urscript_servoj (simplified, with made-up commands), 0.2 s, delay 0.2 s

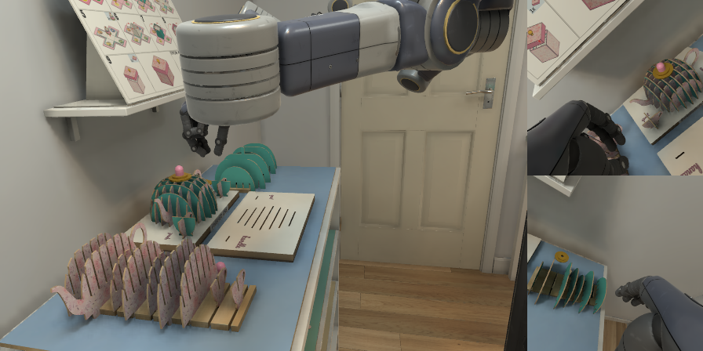R joints 50 71 -52 99 51 -97 27, 540 -269 316, 0 0 -100, 100 0 0, 96, tips 15 -12 123, 21 106 124, 4 106 125, -13 107 122, -28 104 102. L joints 66 86 -83 121 55 -84 69, 454 248 250, 0 -1 -100, -97 -24 0, 12, tips 15 -33 125, 23 -60 125, 6 -60 126, -10 -40 66, -21 -39 60. Torso joints 691. Base. Camera -56 787 436, 55 -77 -32, -82 -57 -6
right: servoj([0.8705, 1.2324, -0.8993, 1.7211, 0.8985, -1.6924, 0.4721])
right: rq_move(0)
right: set_thumb([0.015, -0.012, 0.123])
right: set_index([0.021, 0.106, 0.124])
right: set_middle([0.004, 0.106, 0.125])
right: set_ring([-0.013, 0.107, 0.122])
right: set_little([-0.028, 0.104, 0.102])
left: servoj([1.1504, 1.4940, -1.4530, 2.1188, 0.9666, -1.4672, 1.2010])
left: rq_move(222)
left: set_thumb([0.015, -0.033, 0.125])
left: set_index([0.023, -0.060, 0.125])
left: set_middle([0.006, -0.060, 0.126])
left: set_ring([-0.010, -0.040, 0.066])
left: set_little([-0.021, -0.039, 0.060])
set_torso([0.691])
set_base([0.000, 0.000, 0.0000])

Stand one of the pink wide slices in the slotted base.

right: servoj([0.8700, 1.2323, -0.8995, 1.7195, 0.8982, -1.6915, 0.4718])
left: servoj([1.2048, 1.4555, -1.4868, 2.0465, 0.9384, -1.3849, 1.0992])
left: rq_move(223)
left: set_index([0.024, -0.060, 0.126])
left: set_little([-0.020, -0.039, 0.060])
